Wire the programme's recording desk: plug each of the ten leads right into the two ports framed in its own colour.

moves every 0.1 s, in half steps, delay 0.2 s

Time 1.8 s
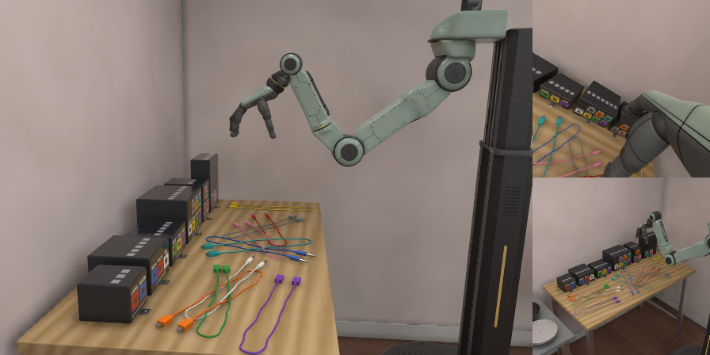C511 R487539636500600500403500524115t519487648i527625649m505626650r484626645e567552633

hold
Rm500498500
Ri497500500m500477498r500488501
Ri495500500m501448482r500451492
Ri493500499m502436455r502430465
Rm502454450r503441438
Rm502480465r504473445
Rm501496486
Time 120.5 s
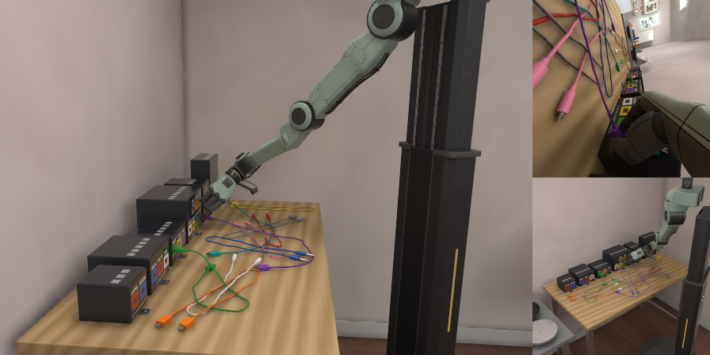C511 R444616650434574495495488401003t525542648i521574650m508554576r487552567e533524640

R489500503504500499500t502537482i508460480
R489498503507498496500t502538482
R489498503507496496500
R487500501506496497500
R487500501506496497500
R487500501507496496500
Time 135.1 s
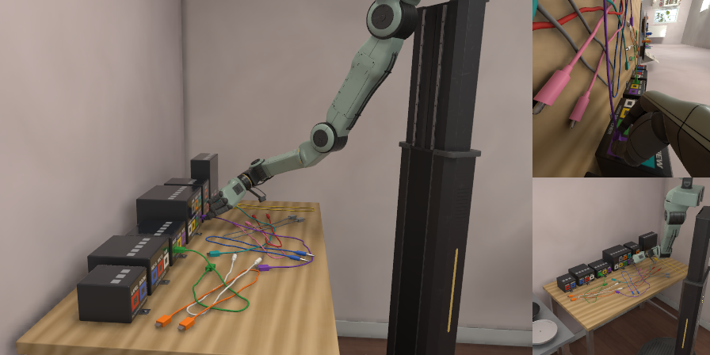C511 R448616649419559505492497400005t520539648i522571649m508554576r486552567e551541627

hold
hold
hold
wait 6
R496500501503500500500t505540481i507462481
R494500503504498499500t506544477i508458477
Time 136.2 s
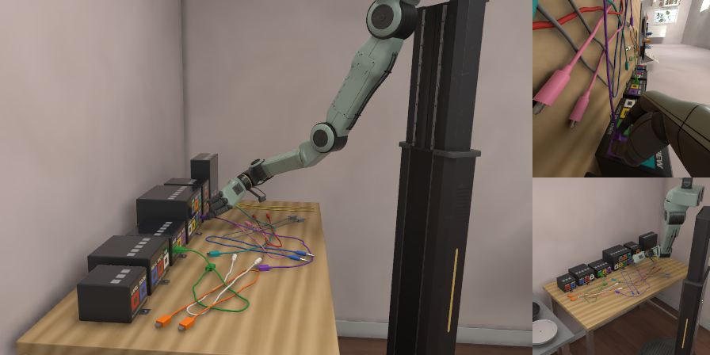C511 R448616649419559505492497400005t520539648i522571649m508554576r486552567e551541627

R493500501504496499500t507546477i509457476
R493500501506496500500
R492500500507496499500
R492500500507496499500
R490500501506496500500
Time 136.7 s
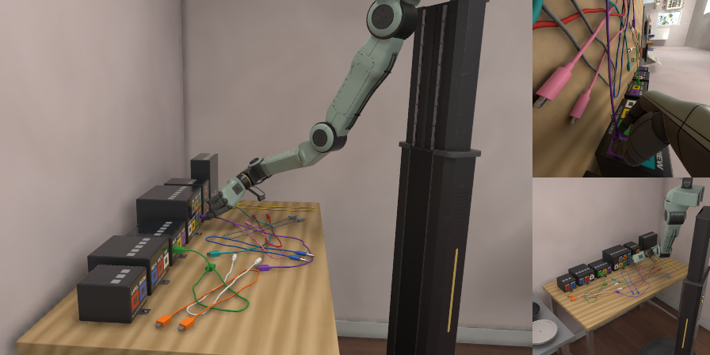C511 R447616650420559505494501400004t519540648i521572649m508554576r486552567e550541627

R490500501506496500500
R490500501
hold
hold
hold
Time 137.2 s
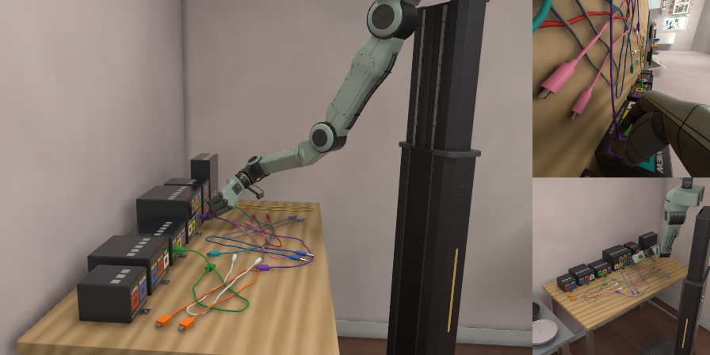C511 R447616649420560505498505400004t520540648i521572649m508554576r486552567e550540626

hold
R490500501
hold
hold
hold
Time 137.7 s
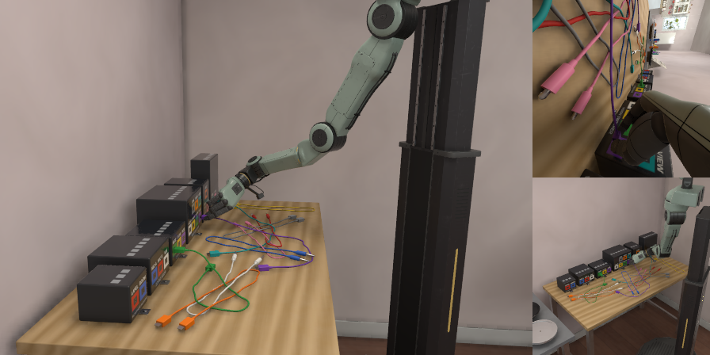C511 R447616649420560505498505400004t521540648i521572649m508554576r486552567e550540626

hold
hold
hold
hold
hold
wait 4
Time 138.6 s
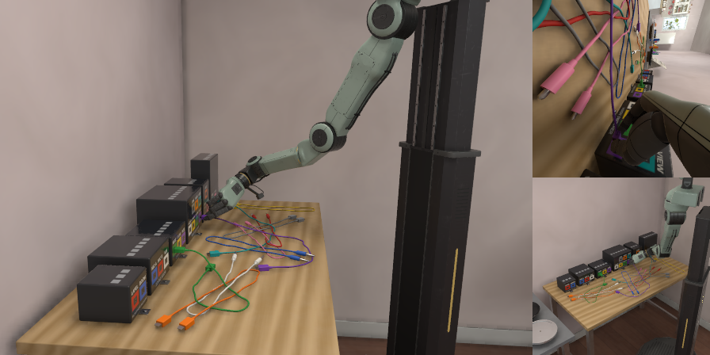C511 R447616649420560505498505400004t521540648i521572649m508554576r486552567e550540626

hold
hold
hold
hold
R490500501497500500500t505547475i510454474
R489500503493500499500t505548473i510453472
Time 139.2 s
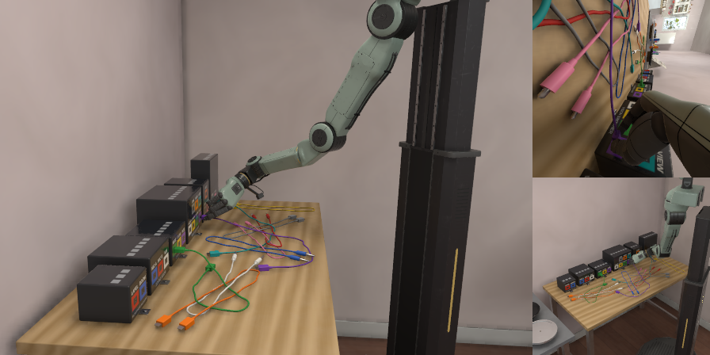C511 R447616649420560505498506400004t521540648i521572649m508554576r486552567e549540627

R489500503493502499500t506548473
R489500503493502499500
R489500503493502499500t505547474i510451471
R487500501496502499500
R487500501497500500500
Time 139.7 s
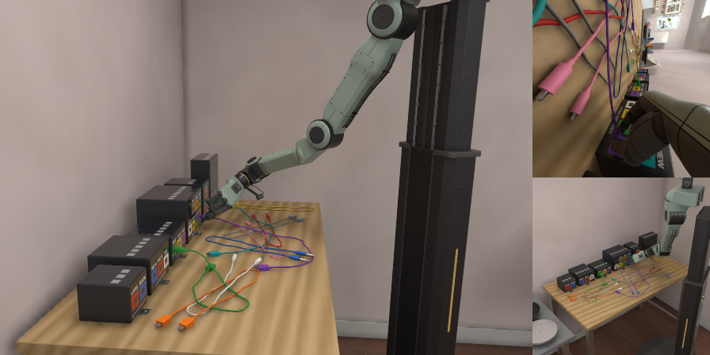C511 R447616650421561502497499400003t521542647i522573650m508554576r486552567e547538629

R487502504
R487502501500500500500
hold
hold
R487500499
